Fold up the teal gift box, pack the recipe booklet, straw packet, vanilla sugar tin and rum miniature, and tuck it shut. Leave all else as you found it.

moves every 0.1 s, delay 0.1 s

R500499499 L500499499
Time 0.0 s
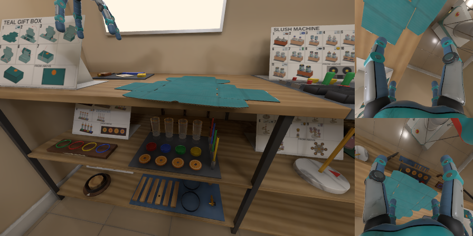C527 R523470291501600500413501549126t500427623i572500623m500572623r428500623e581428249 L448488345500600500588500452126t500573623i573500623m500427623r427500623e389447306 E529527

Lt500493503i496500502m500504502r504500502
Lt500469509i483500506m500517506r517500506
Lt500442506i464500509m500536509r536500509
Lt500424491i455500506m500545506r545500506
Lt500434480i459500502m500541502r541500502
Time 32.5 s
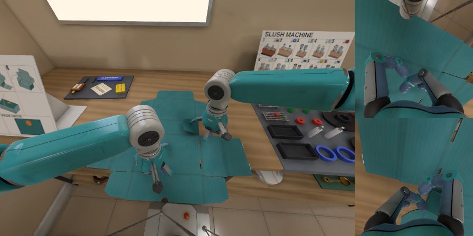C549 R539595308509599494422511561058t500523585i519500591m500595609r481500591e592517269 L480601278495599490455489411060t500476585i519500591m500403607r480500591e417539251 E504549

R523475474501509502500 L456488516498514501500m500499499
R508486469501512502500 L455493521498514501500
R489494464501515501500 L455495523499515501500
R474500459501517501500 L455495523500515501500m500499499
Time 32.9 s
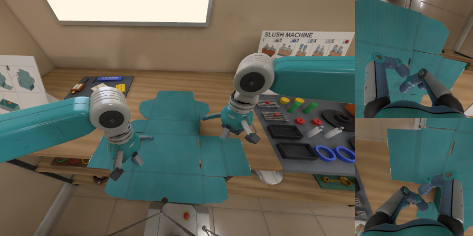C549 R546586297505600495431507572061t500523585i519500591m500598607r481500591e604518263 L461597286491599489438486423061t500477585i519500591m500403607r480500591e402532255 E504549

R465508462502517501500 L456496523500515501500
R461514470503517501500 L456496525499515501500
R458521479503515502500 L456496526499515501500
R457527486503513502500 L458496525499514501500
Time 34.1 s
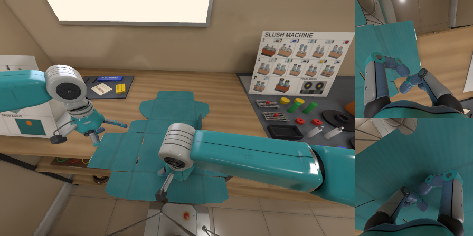C549 R504608278499600507472493596061t500523585i519500591m500598607r481500591e571536251 L432594303487599492416485448061t500476585i519500591m500402607r480500591e388520260 E504549

R500499500 L500499500
R500503499502500500500 L495501508500506501500
R501508498505499500500 L490502520500513501500
R502508498507499500500 L488502526500516500500
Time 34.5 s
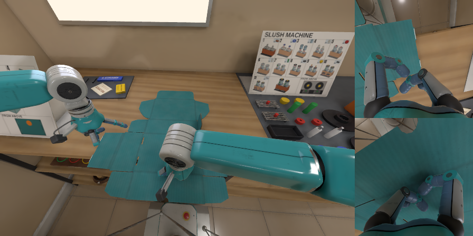C549 R504609278498600509472491596062t500523585i519500591m500598606r481500591e571537250 L430595305485599493413484454061t500476585i519500591m500402607r480500591e389519262 E504549

R502506499508499499500m500498501 L488502528500517500500
R502506499508499498500e501501498 L488502528500517501500
R502506499507500499500m500497503 L489502528500517501500
R502505499504500499500m500496503 L490502528500517501500
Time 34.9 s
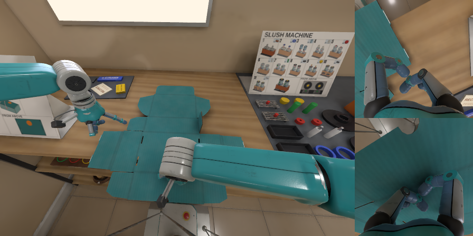C549 R504610279498598522471479593061t500523585i519500590m500598606r480500590e572537249 L425596318483599496404483478061t500477585i519500591m500402607r480500591e392516269 E504549

L491503528500516500500
R502504499500500499500m500496503 L496511523500513499500
L503521516501509499500
L511518508501505499500
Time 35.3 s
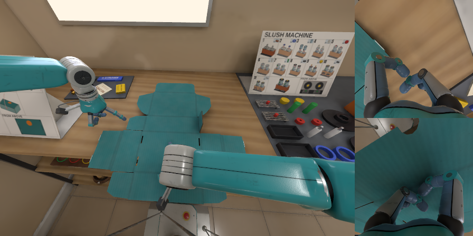C549 R504610279498597525471475593060t500523585i519500590m500597607r480500590e572538249 L422601329484599500401484499061t500477585i519500591m500402607r480500591e400516274 E504549

L518507502500502498500
L518499500500500494500
L515496498500499490500
Rm500502498 L515494495501498488500m500496496
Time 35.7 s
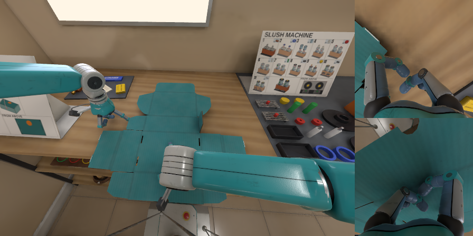C549 R504610279498597525471475593060t500523585i519500590m500597607r480500590e572538248 L429604330489599500401489501057t500477585i519500591m500406610r480500591e402518274 E504549

Rm500504497 L515490491501495489500m500493494
L517485485500491492500
Rm500503497 L517479483500488497500m500494495
Rm500498502 L522477482499487502500m500498498e493497497
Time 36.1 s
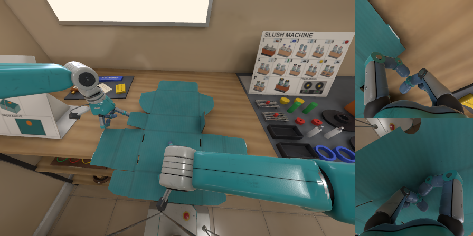C549 R504611279499597525471475593065t500523585i519500590m500602603r480500590e572538248 L435599325503600501400503491062t500476585i519500591m500401606r480500591e396518269 E504549

Rm500498502 L526478482499487505500m500501500
R502501499493500499500 L523489487499490504500m500499499
R502498499486500498500 L516503493499494502500m500497496
R502496499483500497500m500500499 L511509497499497501500
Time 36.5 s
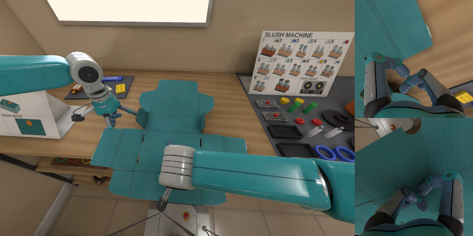C549 R504610278499598520471481594064t500523585i519500590m500601604r480500590e571537250 L445593319497600500403497474059t500476585i519500591m500404609r480500591e398519270 E504549

R502495499482500497500 L511510497499497501500
R501493499482501497500 L516510495499494503500m500495495
R501492499483501497500m500501499 L523509492499491505500m500495495
R501495500487500498500 L526512490498489505500
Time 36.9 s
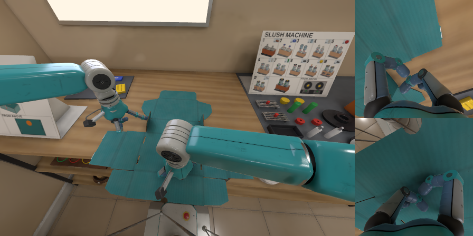C549 R504607277503600496471505596065t500523585i520500591m500602602r480500591e567534254 L451598317494600498406494466061t500477585i519500591m500402607r480500591e406523271 E504549

L524517490498488505500m500499498
Rm500498503 L517516491498491504500
L509512493499495503500m500502502
Rm500497504 L503507496499497502500m500504503
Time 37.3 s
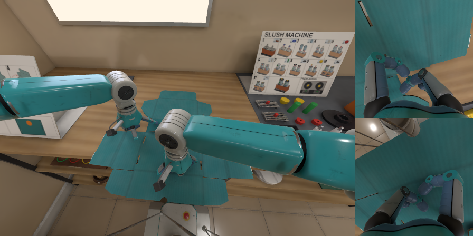C549 R504606277503599490471511595067t500523585i520500591m500604601r480500591e566534255 L460604314488599494413487453062t500477585i519500591m500402606r480500591e415526271 E504549

Rm500496504
Rm500496504 Lm500504503
Rm500497503 Lm500503502
Rm500499502 Lm500501501
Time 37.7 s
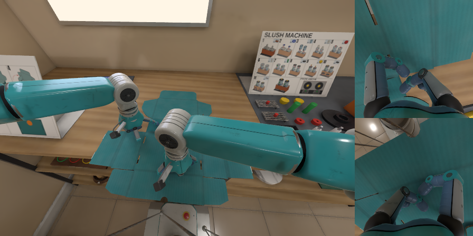C549 R504606278503599490471511595066t500523585i520500591m500603601r480500591e566534255 L460605314490599495414489451060t500477585i519500591m500403607r480500591e415527271 E504549

R502502499 Lm500499500
Rm500498502 Lm500498499
Rm500496504 L500502498
R508499505496494498500 L497487500498501502500m500502501
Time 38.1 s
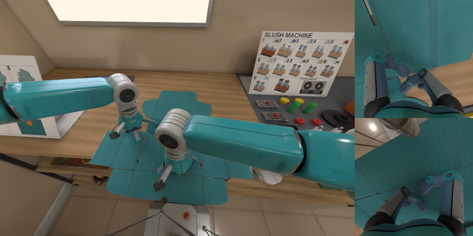C549 R504606278503599490471511595066t500523585i520500591m500603601r480500591e566534255 L460605313490599495414489451063t500476585i519500591m500400605r480500591e415527271 E504549

R515495510495486497500m500496504 L492468502m500501500
R519493514494482497500m500496504 L480461499500499501500m500501501
R519491515494481497500m500496503 L470466492501497499500m500502501
R517492514495481497500m500496503 L469476483501497498500m500499500
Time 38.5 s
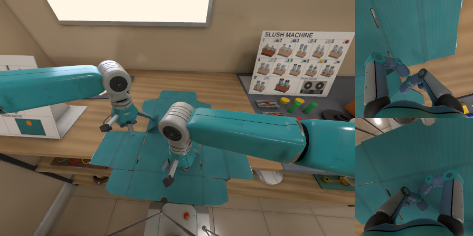C549 R509604282508599487452515587063t500523585i520500591m500600605r480500591e569530260 L454593312490599495414489450061t500476585i519500591m500402607r480500591e403523269 E504549

R515493512496481497500m500496503 L472483476500498498500
R513495511497482497500m500499501 L481493466500501499500m500499499
R512496512498482496500m500502498 L490502459501504499500
R510495512498481496500m500504497 L494506455501506499500m500497497
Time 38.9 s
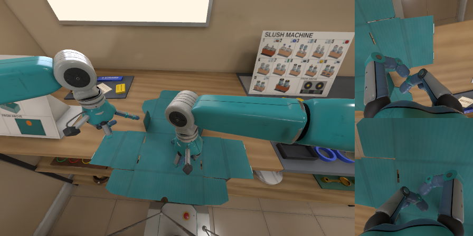C549 R516602287516598485431522569059t500523585i520500591m500596608r480500591e569526265 L444587300493600496414492449061t500477585i519500591m500403607r480500591e389522259 E504549

R509495512497481497500m500504497 L494506454500506499500m500495495
R507496512497482497500m500504497 L494507454500506499500m500495495
R507496513498482497500m500500499 L495507455500506499500m500498498
R506495514498481497500m500499501e493489510 L501511456501506498500
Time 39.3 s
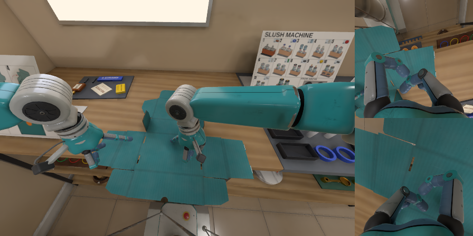C549 R520600293525596488416528546064t500523585i520500591m500600604r480500591e566522268 L442591281494600498410494457064t500477585i519500591m500399604r480500591e382522247 E504549

R505496514498481497500m500501499e492489509 L507515459501506497500
R504498514499482497500 L513518460501506497500
R503500515499482498500m500502497 L516520461501506496500
R502502515500481498500m500501499 L517521462502506496500
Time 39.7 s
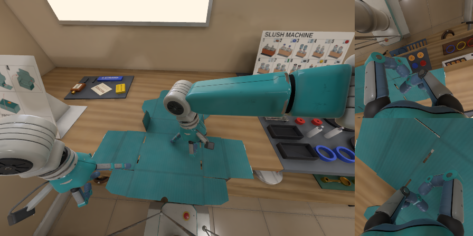C549 R522599300532595493407533520063t500523585i520500591m500600605r480500591e563518271 L446598263498600499406498466064t500477585i519500591m500399604r480500591e381526237 E504549

R501504514500481498500m500498501 L516522462502506496500
R500505514500481498500m500496503 L513527469502503493500
R499507513500482498500m500496504 L510533478503500490500
R500507509500488496500m500496503 L507540487504498487500
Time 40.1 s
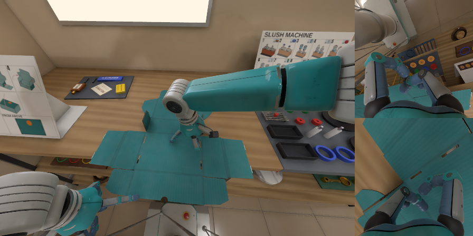C549 R522600307532595503406532492062t500523585i520500591m500599606r480500591e560516273 L452609249508600502404508472064t500476585i519500591m500399604r480500591e384530227 E504549

Rm500496503 L505543494505496485500
Rm500496503 L513530507504492488500
Rm500496503 L523512521503488492500e519513501
L520489519501491497500
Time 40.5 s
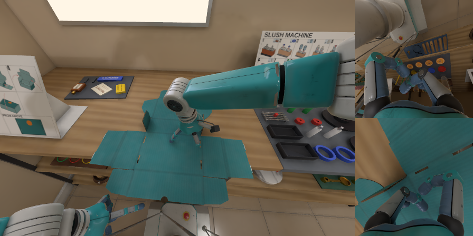C549 R521600309531595506406531485061t500523585i520500591m500598607r480500591e560516273 L458624249525596510411527464064t500476585i519500591m500399604r480500591e389534223 E504549

Rm500498502 L507470508499497502500
R503506497501501494500m500498501 L500461505498499504500
Rm500499501 L500459509498499504500m500499499
L501461517498500504500m500499498
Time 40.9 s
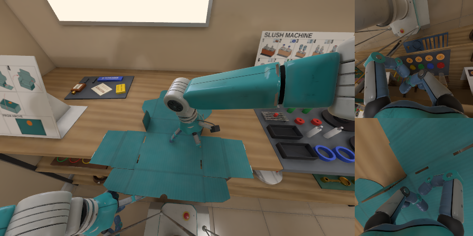C549 R521600310530595506406531485062t500523585i520500591m500598606r480500591e561516273 L461613252521597510412524459062t500477585i519500591m500402607r480500591e386533225 E504549

L501465524498500505500m500498498
Rm500497502 L502472531497501505500m500499499
Rm500496503 L502478535497502506500m500501500
L501485540497504508500m500499498
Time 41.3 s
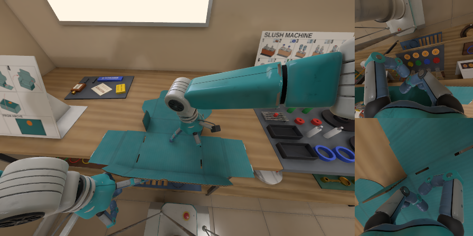C549 R521600310530595506406530485062t500523585i520500591m500599606r480500591e560516273 L461601262514599506410516459058t500477585i519500591m500406610r481500591e388532236 E504549

Rm500496503 L500491543496507509500m500498497
L500497538496506509500m500494495
L500501530497505508500m500493495
Rm500497502 L500502517m500494496
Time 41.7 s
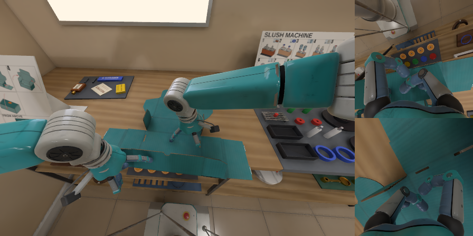C549 R521600310530595506406531486061t500523585i520500591m500598606r480500591e560516273 L461599277502600501405502468055t500477585i519500591m500408611r481500591e395531251 E504549

Rm500498502 L499500507500500502500m500495496
L499500503m500495495
R503506496m500498501 Lm500495495
Rm500497503
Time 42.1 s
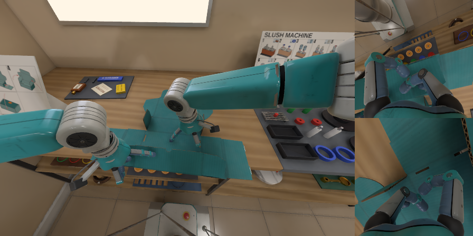C549 R521600310531595506406531486062t500523585i520500591m500599605r480500591e560516273 L461599280500600500405500470060t500477585i519500591m500403607r481500591e396531252 E504549

Rm500496503
Rm500496504
Rm500495504 L499498493501497498500
L497496481502495494500
Rm500495504 L491494474502496494500
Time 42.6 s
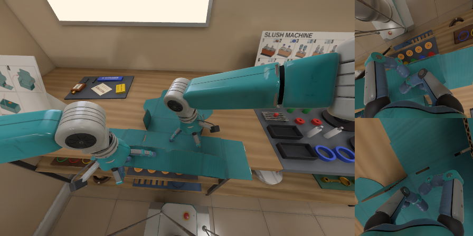C549 R521600310531595506406531486062t500523585i520500591m500599605r480500591e560516273 L461599277503600502405503468061t500476585i519500591m500402606r481500591e393531248 E504549

Rm500495504 L485493475501500496500m500497497
Rm500495504 L479492477500504500500
L474491478499507504500
L470498487498507505500m500498498
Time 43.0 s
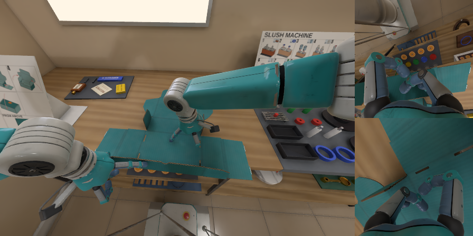C549 R521600310530595506406531486061t500523585i520500591m500598606r480500591e560516273 L454596267507600503405507471063t500476585i519500591m500401605r481500591e383526241 E504549

Rm500495504 L468507500498506506500m500501500
L467512506498505506500m500501501
L467513508498505506500
L467513507499505506500
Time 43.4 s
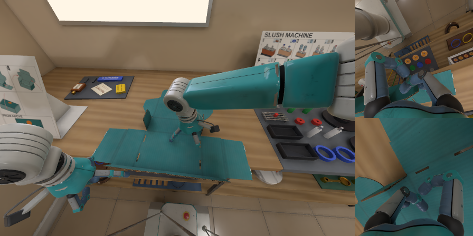C549 R521600310530595506406531486062t500523585i520500591m500598606r480500591e560516273 L439599266498600500402498479061t500477585i519500591m500403607r481500591e377520241 E504549

L468513508499505506500
L480509517499504504500
L495504529500503501500
L506498536500504500500
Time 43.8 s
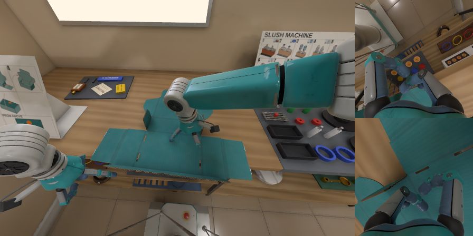C549 R521600310530595506406531486061t500523585i520500591m500598606r480500591e560516273 L429604273491600499401491486062t500477585i519500591m500402606r481500591e377518245 E504549

L511494538500507500500
Rm500495505 L518492535500509500500m500501501
L525492530500509500500m500501501
Rm500494505 L532495522500511500500m500501501
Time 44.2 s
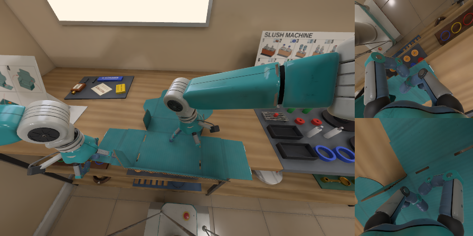C549 R521600310531595506406531486062t500523585i520500591m500599605r480500591e560516273 L435602288491600500400491497060t500477585i519500591m500403608r481500591e384519256 E504549

Rm500495505 L534497515500513500500m500501500
Rm500496504 L534500506500516500500
Rm500495504 L531502499500518500500
Rm500497503 L525503492501517500500m500496497
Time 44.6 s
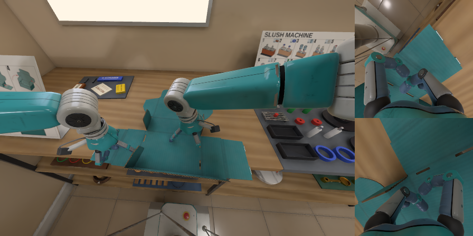C549 R522601310531595506406531486064t500523585i520500591m500601604r480500591e560516273 L449602293491600502402491519056t500476585i519500591m500407610r481500591e394522263 E504549

L518504489501515500500m500495496
Rm500496503 L510503491500510500500m500495496
Rm500496503 L503501496m500495496
Rm500496504
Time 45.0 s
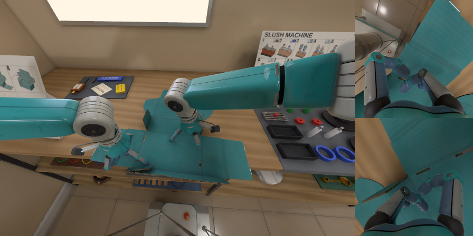C549 R522601310531595506406531486063t500523585i520500591m500600605r480500591e560516273 L456603290492600504407491537060t500476585i519500591m500403607r481500591e397523265 E504549

Rm500496503 Lm500496497
Rm500496503 Lm500500499
hold
Rm500495504 Lm500499499
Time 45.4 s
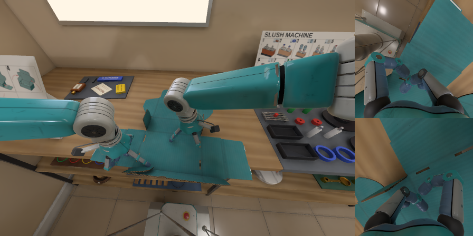C549 R521600310530595506406531486062t500523585i520500591m500599606r480500591e560516273 L456603290492600504407491536063t500477585i519500591m500401605r481500591e397523264 E504549

Lm500497497
Lm500497497
L499500501m500499499
hold
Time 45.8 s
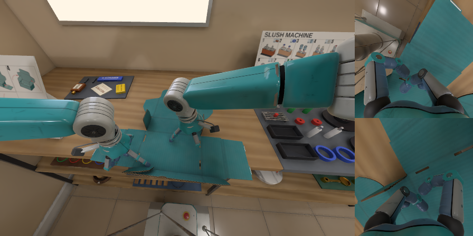C549 R521600310530595506406531486061t500523585i520500591m500598606r480500591e560516273 L456603290492600504407491536064t500477585i519500591m500399604r481500591e397523264 E504549

L500499500
hold
Rm500495504
L500499499
L499499496500502500500
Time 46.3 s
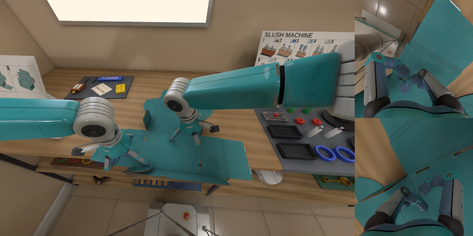C549 R521600310530595506406531486062t500523585i520500591m500598606r480500591e560516273 L456603290492600504407491536064t500477585i519500591m500400604r481500591e397523264 E504549

L499500495
L499500496
L498499502500499500500
L493498516500493501500
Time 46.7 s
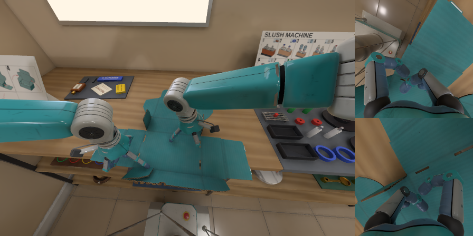C549 R521600310530595506406531486061t500523585i520500591m500598606r480500591e560516273 L455604289492600503407492537064t500477585i519500591m500399604r481500591e396523264 E504549

L486496525500487501500
L478495519500484500500
L473495509500483500500
Rm500495505 L472495503500483500500
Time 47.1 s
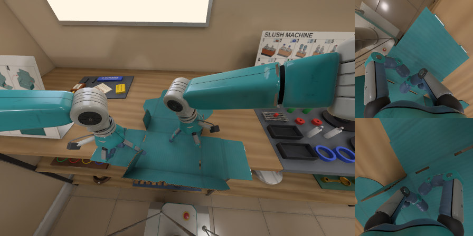C549 R521600309530595506406531486061t500523585i520500591m500598606r480500591e560516273 L446602297491600501402491515064t500477585i519500591m500400604r481500591e393521263 E504549

L473495499500484499500
Rm500494505 L477496490501484498500
Rm500494505 L479498481501483498500
Rm500495505 L480499478500483498500
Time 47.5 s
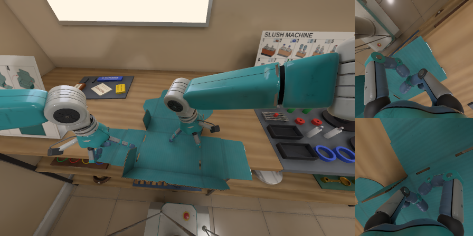C549 R521600310531595506406531486063t500523585i520500591m500599605r480500591e560516273 L436601293493600500401493490064t500476585i519500591m500400604r481500591e384519256 E504549

Rm500494505 L481500477500484498500
L480504473501484496500
Rm500494505 L479508469502485495500
Rm500494505 L479509468502485495500
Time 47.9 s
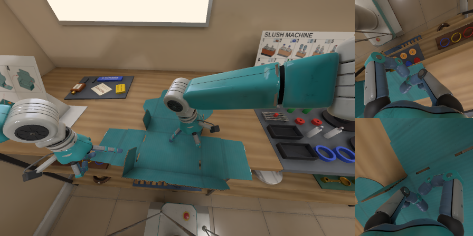C549 R521600310531595506406531486062t500523585i520500591m500599606r480500591e560516273 L427603281498600500406499466064t500477585i519500591m500400604r481500591e375517243 E504549

Rm500493505 L480509468502485495500
Rm500493505 L480509469502485495500
L482511472503486495500
Rm500494505 L487519478504489494500
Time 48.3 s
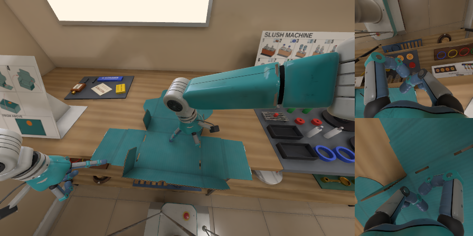C549 R521600310530595506406531486061t500523585i520500591m500597607r480500591e560516273 L419607268505600504416507446064t500477585i519500591m500400604r481500591e369514228 E504549

Rm500495504 L492528486505492492500
Rm500496503 L497537495507494490500
Rm500496503 L502536505507495491500
R504506496m500497503 L508521518505495493500
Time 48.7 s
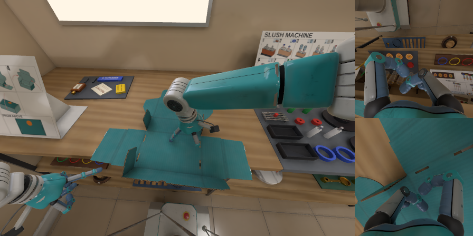C549 R521600310530595506406531486061t500523585i520500591m500598606r480500591e560516273 L418622265518597514424523439064t500477585i519500591m500400604r481500591e372519221 E504549

L510498524503495497500
L507471516500497501500
Rm500495505 L506452507496499504500
Rm500493507 L510447506495500506500
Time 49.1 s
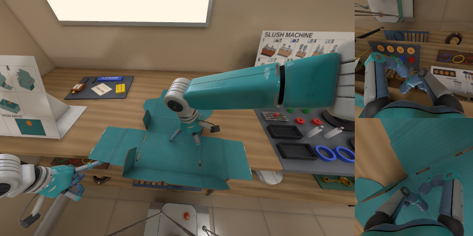C549 R522601310531595506406531486064t500523585i520500591m500601604r480500591e560516273 L421613272517597515427522436063t500477585i519500591m500401606r481500591e370517224 E504549

Rm500492507 L517448508495501506500
Rm500494505 L524451504495502506500m500499499e498493522
Rm500497502 L530456499495503506500
Rm500496504 L537463496494503506500
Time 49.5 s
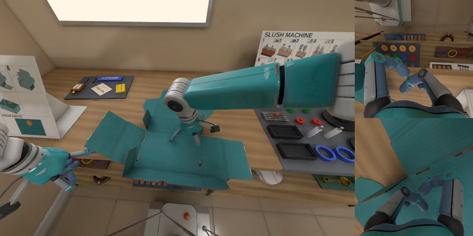C549 R521600310531595506406531486062t500523585i520500591m500599605r480500591e560516273 L431592273508599508424511436062t500476585i519500591m500402607r481500591e370514232 E504549

Rm500495504 L543471495494502506500
L547480495495502506500
Rm500495504 L534489496496502504500
Rm500495504 L500499499499501500500
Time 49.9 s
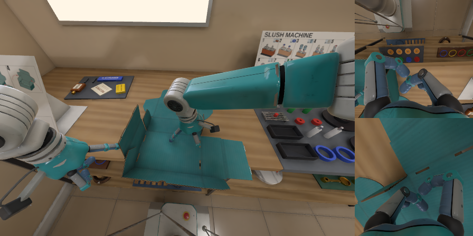C549 R521600309530595506406531486062t500523585i520500591m500599606r480500591e560516273 L448583271500600500422500438062t500477585i519500591m500402607r481500591e381524243 E504549

Rm500495504 L471506499502501497500
L461506493502502498500
Rm500494505 L464504487501504499500
L468503482500506501500
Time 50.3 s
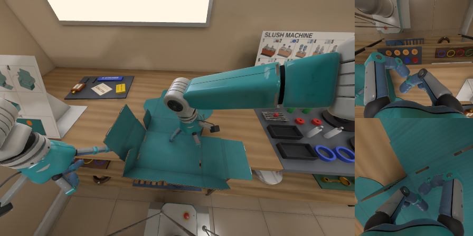C549 R521600310530595506406531486062t500523585i520500591m500598606r480500591e560516273 L434586269502600502420503440063t500477585i519500591m500401606r481500591e371515235 E504549

L474501481499506502500
L486500488499504501500
hold
Rm500494505
